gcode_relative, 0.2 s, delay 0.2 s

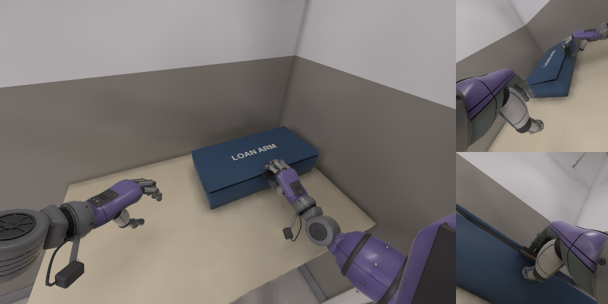R 491 -299 856, 86 5 -51, 51 3 86, 33, tips 15 24 124, 21 72 126, 4 72 125, -12 71 121. L 449 79 922, 23 -25 -94, -63 70 -34, 50, tips 15 -14 124, 21 -79 125, 4 -79 126, -13 -79 122. Base. Head -20 41. Camera 168 -28 1310, 71 -26 -66, -34 -94 0

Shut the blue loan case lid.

T1 G91 G1 X0.1 Y0.0 Z0.8 A0.2 B0.8 C0.0 S25.0
T2 G91 G1 X0.0 Y0.0 Z0.0 A0.0 B0.0 C0.0 S49.9
